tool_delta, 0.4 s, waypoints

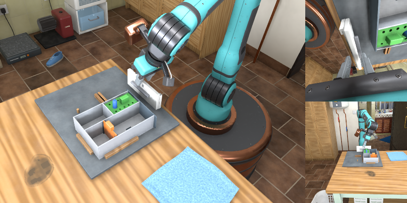R 7 572 674, -25 92 31, -77 0 -64, 29. Camera 659, 4 70 71, 100 -6 0

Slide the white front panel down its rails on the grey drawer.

R499500496499499498471
